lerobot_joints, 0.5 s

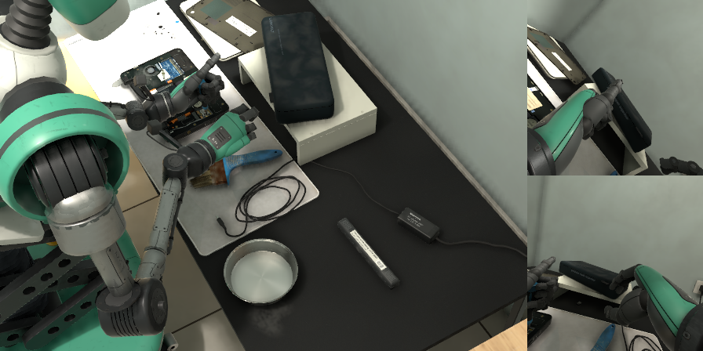R joints 29 23 -55 105 111 36 -69, 533 52 146, 57 48 -67, 79 -7 61, 32, tips 15 23 125, 24 70 125, 6 70 125, -10 40 66, -21 39 59. L joints 10 20 -18 91 38 29 66, 564 166 128, 72 -69 2, -69 -72 -2, 0, tips 67 -95 80, 23 -42 60, 6 -41 60, -12 -35 47, -29 -43 57. Torso joints 6. Camera 126 -988 1412, 24 56 -79, 88 -47 -6
{"right_j1.pos": 29.1, "right_j2.pos": 23.3, "right_j3.pos": -55.1, "right_j4.pos": 105.1, "right_j5.pos": 110.9, "right_j6.pos": 36.1, "right_j7.pos": -69.2, "right_grip.pos": 33, "right_thumb_x.pos": 14.6, "right_thumb_y.pos": 23.1, "right_thumb_z.pos": 124.6, "right_index_x.pos": 23.6, "right_index_y.pos": 69.9, "right_index_z.pos": 125.2, "right_middle_x.pos": 5.9, "right_middle_y.pos": 70.4, "right_middle_z.pos": 124.8, "right_ring_x.pos": -9.7, "right_ring_y.pos": 40.5, "right_ring_z.pos": 65.9, "right_little_x.pos": -21.4, "right_little_y.pos": 38.8, "right_little_z.pos": 59.4, "left_j1.pos": 10.0, "left_j2.pos": 19.7, "left_j3.pos": -17.8, "left_j4.pos": 90.7, "left_j5.pos": 38.2, "left_j6.pos": 29.1, "left_j7.pos": 66.1, "left_grip.pos": 0, "left_thumb_x.pos": 66.9, "left_thumb_y.pos": -94.6, "left_thumb_z.pos": 79.6, "left_index_x.pos": 22.7, "left_index_y.pos": -41.9, "left_index_z.pos": 59.8, "left_middle_x.pos": 5.6, "left_middle_y.pos": -40.9, "left_middle_z.pos": 60.2, "left_ring_x.pos": -11.7, "left_ring_y.pos": -34.8, "left_ring_z.pos": 47.5, "left_little_x.pos": -28.7, "left_little_y.pos": -42.8, "left_little_z.pos": 56.6, "t1.pos": 6.5}

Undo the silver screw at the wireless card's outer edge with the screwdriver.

{"right_j1.pos": 29.2, "right_j2.pos": 23.2, "right_j3.pos": -55.1, "right_j4.pos": 105.1, "right_j5.pos": 111.3, "right_j6.pos": 36.1, "right_j7.pos": -69.5, "right_grip.pos": 33, "right_thumb_x.pos": 15.0, "right_thumb_y.pos": 22.9, "right_thumb_z.pos": 123.9, "right_index_x.pos": 23.5, "right_index_y.pos": 69.5, "right_index_z.pos": 125.5, "right_middle_x.pos": 5.9, "right_middle_y.pos": 70.4, "right_middle_z.pos": 124.8, "right_ring_x.pos": -9.7, "right_ring_y.pos": 40.5, "right_ring_z.pos": 65.9, "right_little_x.pos": -21.3, "right_little_y.pos": 38.9, "right_little_z.pos": 59.1, "left_j1.pos": 9.3, "left_j2.pos": 6.6, "left_j3.pos": -12.0, "left_j4.pos": 87.4, "left_j5.pos": 40.3, "left_j6.pos": 33.0, "left_j7.pos": 56.7, "left_grip.pos": 0, "left_thumb_x.pos": 65.0, "left_thumb_y.pos": -95.7, "left_thumb_z.pos": 79.5, "left_index_x.pos": 22.7, "left_index_y.pos": -44.5, "left_index_z.pos": 55.9, "left_middle_x.pos": 5.2, "left_middle_y.pos": -43.6, "left_middle_z.pos": 55.7, "left_ring_x.pos": -11.8, "left_ring_y.pos": -37.6, "left_ring_z.pos": 47.5, "left_little_x.pos": -29.0, "left_little_y.pos": -44.3, "left_little_z.pos": 55.8, "t1.pos": 5.7}
